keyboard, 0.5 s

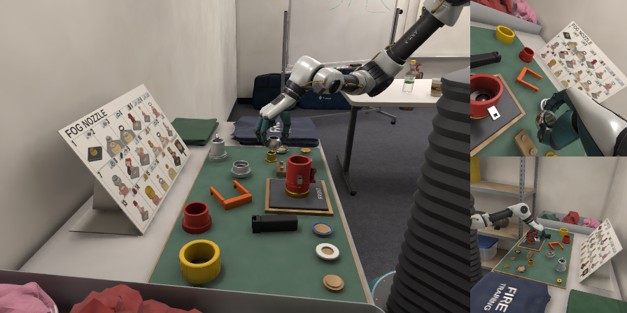R 109 357 888, 0 100 0, -96 0 -29, 38, tips 15 19 124, 23 72 125, 6 73 125, -10 43 56, -22 42 51. Base. Camera 490, -1 42 91, 100 2 0

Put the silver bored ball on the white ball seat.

> d40 r35 s96 q13 x15
